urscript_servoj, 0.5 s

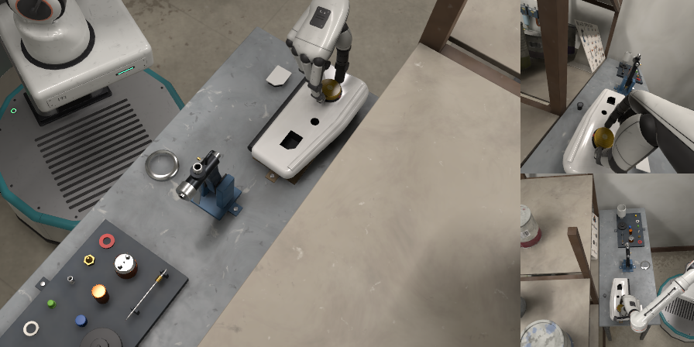R joints -60 37 75 -71 103 114, 521 452 78, 30 7 -95, 32 -95 3, 29, tips 21 32 177, 21 101 178, 9 64 90, -14 60 80, -31 59 72. Torso joints 386. Camera 1078 -128 1198, -36 27 -89, 51 86 5
servoj([-1.0405, 0.6402, 1.3172, -1.2467, 1.8038, 1.9855])
rq_move(201)
set_thumb([0.021, 0.032, 0.177])
set_index([0.021, 0.101, 0.178])
set_middle([0.009, 0.064, 0.090])
set_ring([-0.014, 0.060, 0.080])
set_little([-0.031, 0.059, 0.072])
set_torso([0.386])

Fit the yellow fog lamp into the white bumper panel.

rq_move(161)
set_thumb([0.021, 0.015, 0.177])
set_index([0.021, 0.117, 0.178])
set_middle([0.009, 0.064, 0.098])
set_ring([-0.014, 0.058, 0.086])
set_little([-0.030, 0.057, 0.080])
